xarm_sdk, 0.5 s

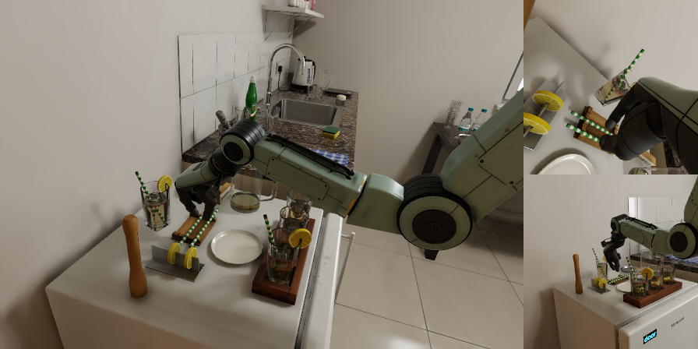R 696 -111 90, -3 -23 -97, 99 -16 0, 3, tips 19 40 148, 21 72 150, 7 52 89, -13 48 80. Camera 407 459 527, 22 -87 -45, -95 -29 9
arm.set_servo_cartesian([695.7, -110.5, 90.2, 179.8, 13.3, 80.6])
arm.set_gripper_position(23)
arm.move_thumb(19.3, 40.2, 148.4)
arm.move_index(21.3, 72.4, 150.1)
arm.move_middle(7.5, 52.5, 89.1)
arm.move_ring(-13.5, 48.3, 79.5)

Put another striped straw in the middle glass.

arm.set_servo_cartesian([733.3, -117.0, 66.3, 179.9, 15.3, 89.4])
arm.set_gripper_position(24)
arm.move_thumb(19.5, 40.5, 148.5)
arm.move_index(20.7, 72.1, 150.1)
arm.move_middle(7.4, 52.6, 89.1)
arm.move_ring(-13.5, 48.2, 78.8)
